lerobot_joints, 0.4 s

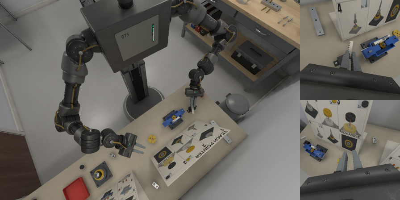R joints 26 43 -19 115 -71 -28 -106, 538 -251 1048, 53 47 -71, 66 -75 0, 17. L joints 39 51 -82 121 -14 -49 -106, 457 188 938, 57 -34 -75, -52 -85 0, 8. Torso joints 901. Base. Camera 617 -207 1837, -36 17 -92, 52 86 -4
{"right_j1.pos": 26.0, "right_j2.pos": 43.3, "right_j3.pos": -19.2, "right_j4.pos": 114.5, "right_j5.pos": -70.7, "right_j6.pos": -28.4, "right_j7.pos": -105.8, "right_grip.pos": 15, "left_j1.pos": 39.5, "left_j2.pos": 51.3, "left_j3.pos": -82.4, "left_j4.pos": 120.9, "left_j5.pos": -14.2, "left_j6.pos": -48.8, "left_j7.pos": -105.5, "left_grip.pos": 7, "t1.pos": 901.2, "forward.pos": 0.0, "left.pos": 0.0, "turn_left.pos": 0.0}

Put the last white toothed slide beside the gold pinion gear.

{"right_j1.pos": 26.0, "right_j2.pos": 43.3, "right_j3.pos": -19.2, "right_j4.pos": 114.5, "right_j5.pos": -70.7, "right_j6.pos": -28.3, "right_j7.pos": -105.8, "right_grip.pos": 15, "left_j1.pos": 46.7, "left_j2.pos": 48.8, "left_j3.pos": -83.3, "left_j4.pos": 120.5, "left_j5.pos": -27.0, "left_j6.pos": -36.9, "left_j7.pos": -107.3, "left_grip.pos": 0, "t1.pos": 901.2, "forward.pos": -0.1, "left.pos": 0.0, "turn_left.pos": 0.0}
